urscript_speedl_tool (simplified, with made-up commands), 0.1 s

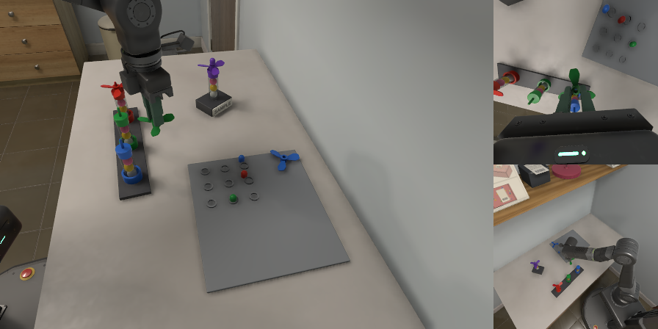R -176 411 524, 0 100 0, 63 0 -77, 17. Base. Camera 573, 3 72 69, 100 -5 0

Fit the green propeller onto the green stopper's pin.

speedl(in_tool([-0.063, -0.225, -0.025, 0.03, 0.00, -0.29]), a=5)
rq_move(227)
set_base([0.000, 0.000, 0.00])
